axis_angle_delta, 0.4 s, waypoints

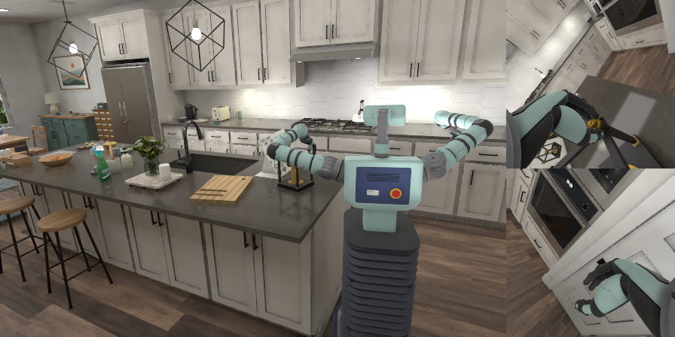R 494 -460 252, 0 0 -100, -5 -100 0, 26, tips 13 19 105, 20 59 106, 6 58 105. L 490 355 203, 0 0 -100, -86 51 0, 15, tips 12 -25 104, 20 -52 105, 5 -53 105. Base. Camera -1515 196 786, 92 25 -31, 24 -97 -6

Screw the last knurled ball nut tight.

right position: 0.0 0.0 0.0; gripper: 2.7; thumb: 0.0 -0.1 0.0; middle: 0.0 0.0 0.0
left position: 0.0 0.1 0.0; rotation: 0.00 0.02 -1.00 9.5; gripper: 0.0; thumb: 0.3 -2.3 -0.8; index: -0.1 0.9 -0.3; middle: 0.0 0.9 -0.5
base: 0.0 0.0 0.0
